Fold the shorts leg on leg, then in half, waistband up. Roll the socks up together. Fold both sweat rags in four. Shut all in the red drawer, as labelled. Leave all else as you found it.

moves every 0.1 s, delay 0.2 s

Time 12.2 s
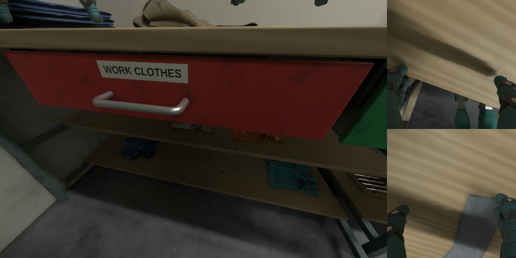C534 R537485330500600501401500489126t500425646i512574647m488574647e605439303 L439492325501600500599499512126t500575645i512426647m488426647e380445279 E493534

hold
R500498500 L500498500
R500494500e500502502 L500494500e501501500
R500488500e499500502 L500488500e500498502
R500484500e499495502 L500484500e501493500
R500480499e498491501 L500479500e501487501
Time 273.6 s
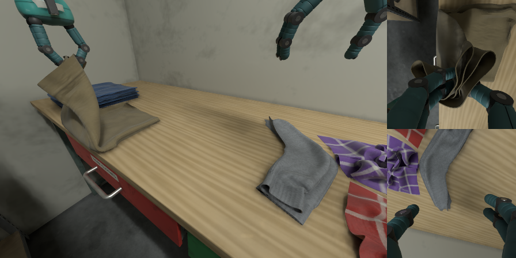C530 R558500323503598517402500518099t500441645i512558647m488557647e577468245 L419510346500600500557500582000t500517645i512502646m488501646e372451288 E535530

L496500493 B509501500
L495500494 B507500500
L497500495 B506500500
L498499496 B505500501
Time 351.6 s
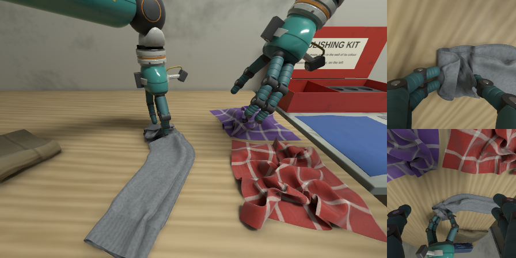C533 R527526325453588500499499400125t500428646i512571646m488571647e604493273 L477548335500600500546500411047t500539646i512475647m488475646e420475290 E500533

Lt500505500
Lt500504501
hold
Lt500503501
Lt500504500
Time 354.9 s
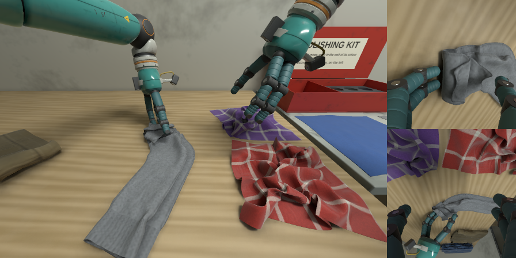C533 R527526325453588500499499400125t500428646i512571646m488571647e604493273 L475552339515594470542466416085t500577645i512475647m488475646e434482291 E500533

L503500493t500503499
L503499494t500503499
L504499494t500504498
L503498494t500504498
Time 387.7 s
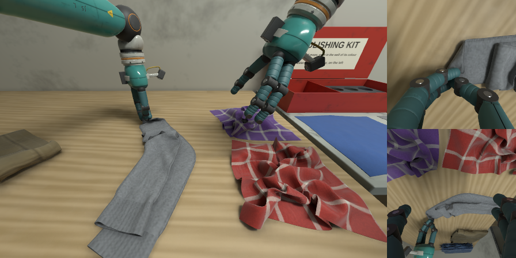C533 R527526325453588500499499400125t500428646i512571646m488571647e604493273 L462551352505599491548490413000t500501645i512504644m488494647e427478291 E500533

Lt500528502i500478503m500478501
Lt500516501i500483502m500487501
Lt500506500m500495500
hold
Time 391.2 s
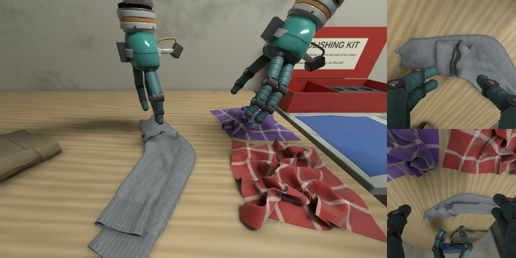C533 R527526325453588500499499400125t500428646i512571646m488571647e604493273 L476534328500600500549500413060t500549647i512471647m488471647e413467288 E500533

Lt500508501
Lt500508500
Lt500508500
Lt500509500
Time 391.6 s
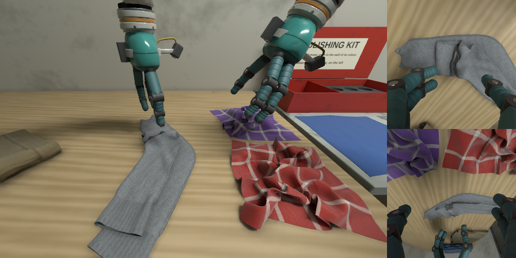C533 R527526325453588500499499400125t500428646i512571646m488571647e604493273 L476534328500600500549500413069t500557648i512471647m488471647e413467288 E500533

Lt500508499
Lt500509498
Lt500510497
L500501500
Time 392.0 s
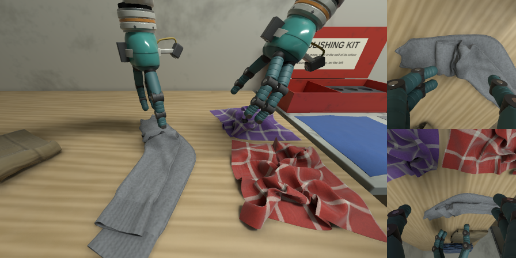C533 R527526325453588500499499400125t500428646i512571646m488571647e604493273 L476534328500600500549500413079t500567647i512471647m488471647e413467288 E500533

L501504499497500499500t500508498
L503509498494500497500t500507498
L505514498491499495500t500507497
L505517498488499493500t500503498
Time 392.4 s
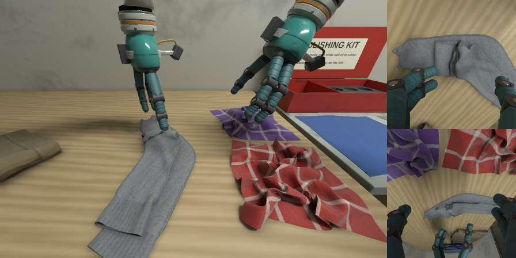C533 R527526325453588500499499400125t500428646i512571646m488571647e604493273 L476536328502600497549497413090t500578644i512471647m488471647e413468288 E500533

L504517497487499492500
L502515498488500493500
L501513499493500496500t500501500
L501511499
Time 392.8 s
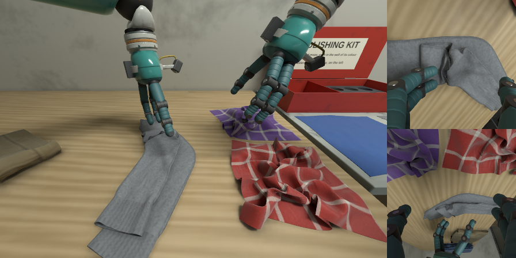C533 R527526325453588500499499400125t500428646i512571646m488571647e604493273 L478543326513597478548474416094t500582642i512471647m488471647e417476289 E500533

L501510499499500500500
L500509499t500498501
L500508500
L500507500t500499500
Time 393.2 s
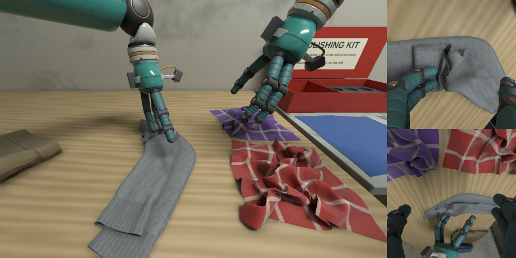C533 R527526325453588500499499400125t500428646i512571646m488571647e604493273 L479547326514596475548471417095t500583642i512471647m488471647e418478289 E500533

L500505500
L500503500500500499500t500501499
hold
hold
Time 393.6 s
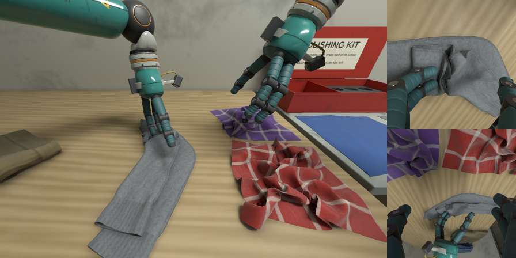C533 R527526325453588500499499400125t500428646i512571646m488571647e604493273 L479550326514596475548471417094t500582643i512471647m488471647e418480288 E500533

Lt500501500
hold
hold
L499500502t500499500
L498500503
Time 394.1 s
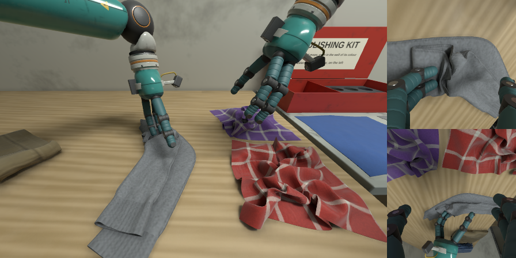C533 R527526325453588500499499400125t500428646i512571646m488571647e604493273 L479550326515596475548471417095t500583642i512471647m488471647e418480288 E500533

L497500505
L496500507
L496500507t500501500
L496500507
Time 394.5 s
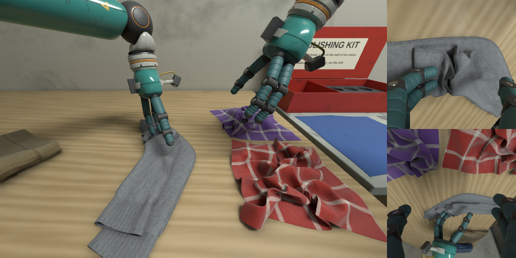C533 R527526325453588500499499400125t500428646i512571646m488571647e604493273 L478550327515596475548471417094t500582642i512471647m488471647e418480288 E500533

L496500508
L495500508t500499500
L495500507
L496500507
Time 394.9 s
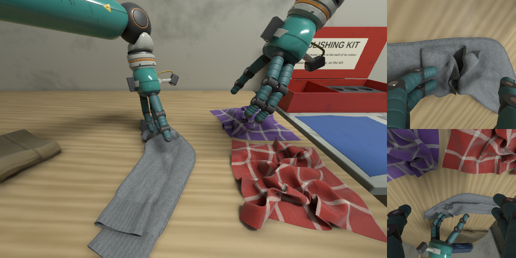C533 R527526325453588500499499400125t500428646i512571646m488571647e604493273 L476550331515596475547471417095t500583642i512471647m488471647e420480289 E500533

L496500508t500501500
L496500508499500500500
L496500507
L496500507t500498501
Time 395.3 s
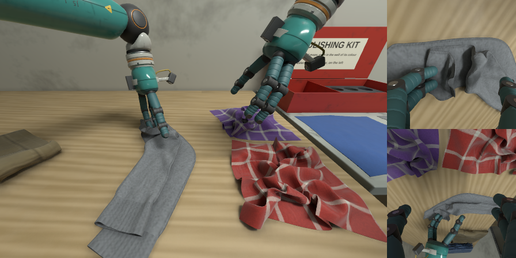C533 R527526325453588500499499400125t500428646i512571646m488571647e604493273 L474550334515596475547471417095t500583642i512471647m488471647e422480289 E500533

L495500507
L496500507t500499500
L496500508
L496500508t500501499
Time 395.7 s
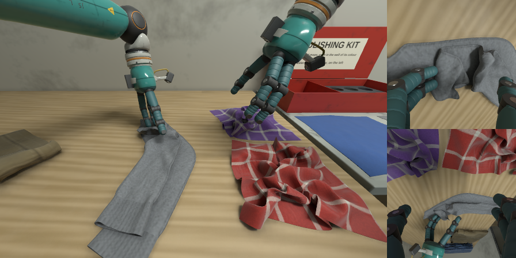C533 R527526325453588500499499400125t500428646i512571646m488571647e604493273 L472550337515595474548470417093t500581643i512471647m488471647e424480290 E500533

L496500508
L496501507t500501500
L497501505t500501500
L497500504
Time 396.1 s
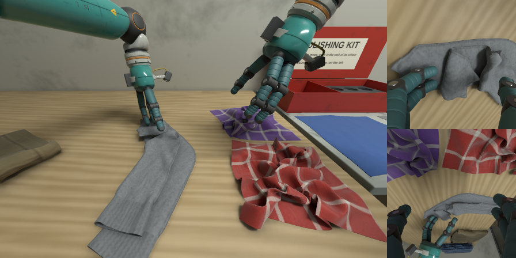C533 R527526325453588500499499400125t500428646i512571646m488571647e604493273 L470550341515595474547470417094t500582642i512471647m488471647e427480290 E500533

Lt500499500
L500500501
hold
Lt500501500
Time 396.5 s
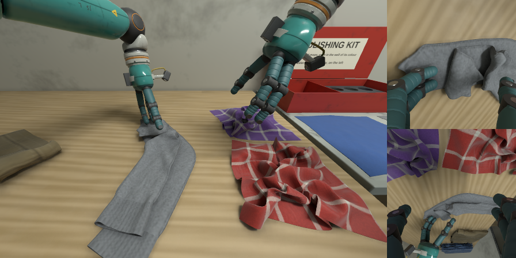C533 R527526325453588500499499400125t500428646i512571646m488571647e604493273 L469550342515595474547470417094t500582643i512471647m488471647e429480291 E500533

Lt500490503i500505500m500505500
L500498499501500501500t500481503
L500495499503501502500i500505500m500505500
L500492499505503502500t500487500m500503500
L500491498505504503500t500485500
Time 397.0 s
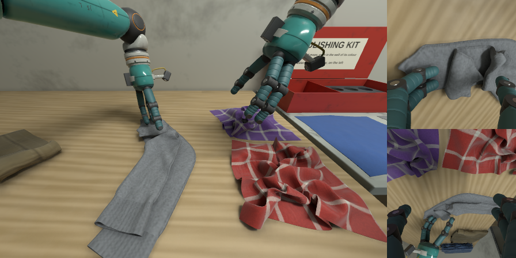C533 R527526325453588500499499400125t500428646i512571646m488571647e604493273 L469550342514596475548472417077t500569646i512475647m488475647e428479291 E500533

L500491497505504503500t500480500
L500492497506503503500t500481500
L500494495507504503500t500485500
L500495494508506503500t500489500
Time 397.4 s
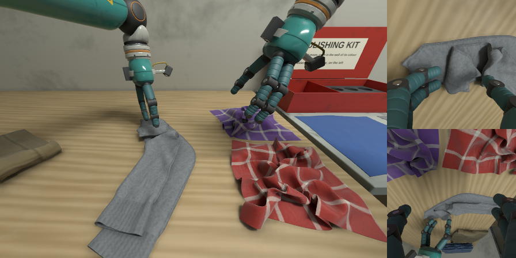C533 R527526325453588500499499400125t500428646i512571646m488571647e604493273 L469546341509598481544479413059t500553646i512476647m488477647e424477290 E500533

L499496493508506502500t500488500
L499496492508506502500t500488500
L498497490508506503500i500501500
L498497490508506503500t500493498i500506498m500506498
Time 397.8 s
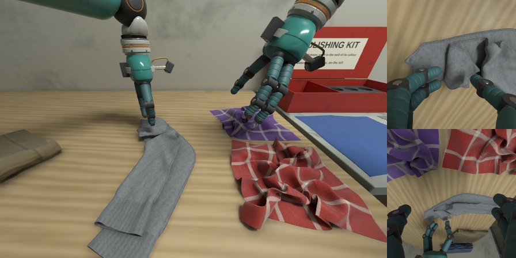C533 R527526325453588500499499400125t500428646i512571646m488571647e604493273 L469544339504600493538492408042t500536646i512477647m488477647e417473289 E500533

L497498490508506502500t500496500i500501500m500501500
L498498490508506502500t500493498i500504499m500504499
L498498489508506503500t500487496i500507498m500507498
L498498490508506503500t500499500i500498500m500498500
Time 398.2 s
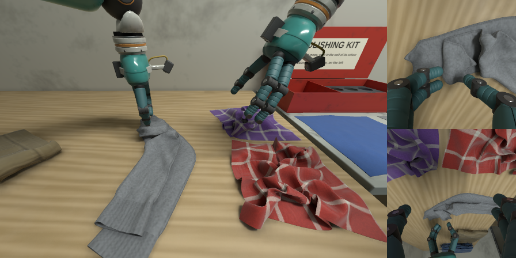C533 R527526325453588500499499400125t500428646i512571646m488571647e604493273 L468543335500600505530505405029t500526645i512480646m488480646e410471287 E500533

L498499492508506502500m500496501
L499499493508506502500
L499500494508506503500t500503501i500497501m500497501
L499501495508506503500
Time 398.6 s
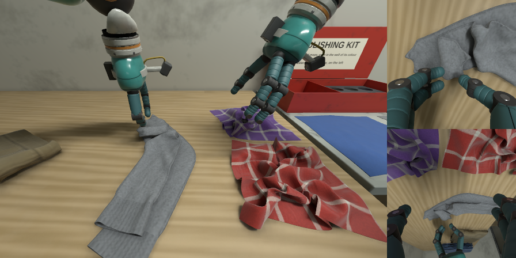C533 R527526325453588500499499400125t500428646i512571646m488571647e604493273 L467542331497598518520518404024t500521644i512480646m488480646e405469285 E500533

L500504497508505502500
L500508497508504501500
L501509498507503500500e497502499
L501507499505502500500
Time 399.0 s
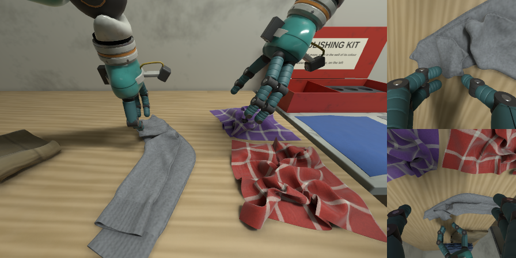C533 R527526325453588500499499400125t500428646i512571646m488571647e604493273 L467542329496595530511530405029t500524645i512477647m488478647e402468283 E500533

hold
hold
L500500500
hold
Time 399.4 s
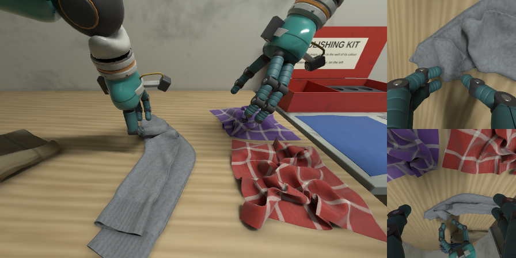C534 R529528319453588500499499400125t500428646i512571646m488571647e606495267 L469547322497593537508537408029t500524645i512477647m488477647e403471277 E500533

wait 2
L500502500
L500505500
L499508500
L499509501
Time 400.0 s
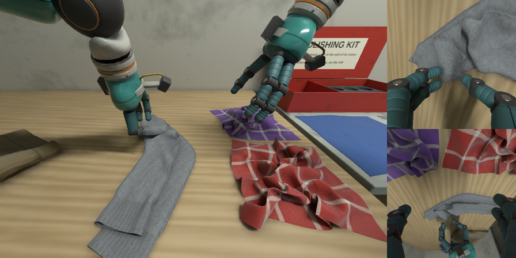C534 R529528319453588500499499400125t500428646i512571646m488571647e606495267 L469548322497593537508537408029t500524645i512477647m488477647e403471277 E500533

L500509501
L500508500
L500506500501500500500
L500504501
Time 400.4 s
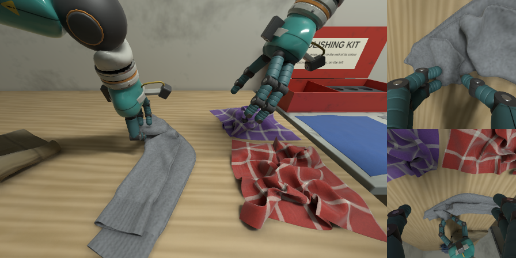C534 R529528319453588500499499400125t500428646i512571646m488571647e606495267 L469552323497593537508537408029t500524645i512477647m488477647e403474277 E500533

L500502502
L500500503
L501500505
L501500507
